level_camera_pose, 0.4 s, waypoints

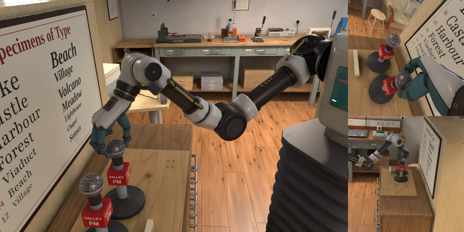R -172 384 584, 0 100 -1, -76 -1 -65, 44, tips 15 14 124, 24 73 126, 6 73 125, -10 40 63, -21 39 57. Base. Camera 597, -1 45 89, 100 3 0
R457596396500600499424499435044t500500500i500500500m500500500r500500500l500500500 B500500500

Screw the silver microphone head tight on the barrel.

R457596397500600500403500525029t501516498i499491498m500490497r500500496l500501496
